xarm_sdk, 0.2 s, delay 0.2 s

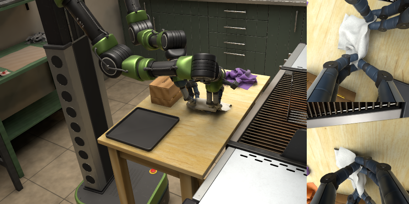R 641 -168 55, 0 23 -97, -12 -97 -22, 0, tips 0 -4 143, 12 2 146, -12 7 145. L 546 -156 53, 30 19 -93, 8 -98 -17, 0, tips 0 5 146, 12 -7 147, -12 -4 146. Base. Camera 915 -1161 687, -41 76 -51, 90 41 -11
right.set_servo_cartesian([641.4, -167.7, 54.7, -167.0, 1.6, -6.7])
right.set_gripper_position(0)
right.move_thumb(0.0, -3.8, 142.5)
right.move_index(11.5, 2.1, 145.5)
right.move_middle(-11.5, 7.0, 145.2)
left.set_servo_cartesian([546.1, -155.9, 53.3, -169.7, -18.3, 1.3])
left.set_gripper_position(0)
left.move_thumb(0.0, 5.0, 146.3)
left.move_index(11.5, -6.7, 147.4)
left.move_middle(-11.5, -4.3, 146.5)
base.move(0.0, 0.0, 0.0)

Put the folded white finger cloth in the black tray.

right.set_servo_cartesian([637.7, -198.0, 33.3, -162.5, 2.9, -7.4])
right.set_gripper_position(2)
right.move_thumb(0.0, 22.6, 124.1)
right.move_index(11.5, -21.6, 130.7)
right.move_middle(-11.5, -16.1, 132.6)
left.set_servo_cartesian([542.2, -184.5, 32.8, -165.2, -16.9, -0.9])
left.move_thumb(0.0, -29.9, 121.3)
left.move_index(11.5, 22.3, 130.6)
left.move_middle(-11.5, 21.8, 131.0)
base.move(0.1, 0.0, 0.0)
